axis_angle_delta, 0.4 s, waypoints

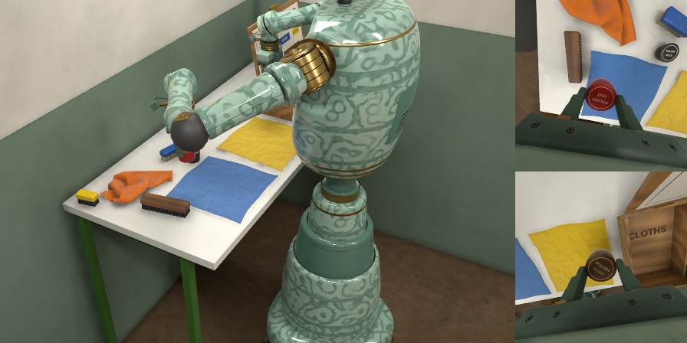R 389 -251 192, -1 0 -100, -1 -100 0, 53. L 404 261 182, 0 0 -100, 0 -100 0, 53. Base. Camera -457 1396 1075, 39 -72 -57, -88 -48 0

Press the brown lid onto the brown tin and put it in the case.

right position: 0.0 0.0 0.0; gripper: 4.3
left position: 0.0 0.0 0.0; gripper: 4.3
base: 0.0 -8.4 0.0
